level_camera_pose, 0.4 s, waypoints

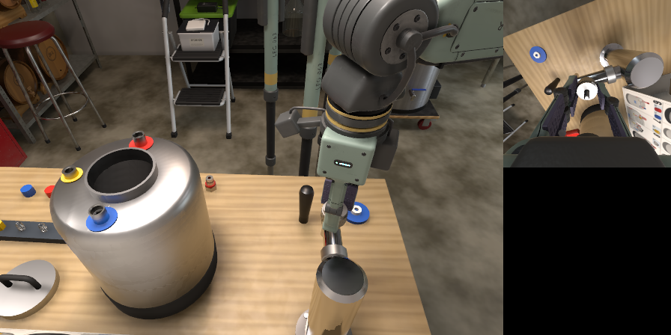R 100 348 279, 0 100 0, -38 0 -92, 33. Base. Camera 553, -3 69 72, 100 4 0
R525587320500600500462500408033 B500500500

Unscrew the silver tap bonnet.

R525587320500600500547500412025
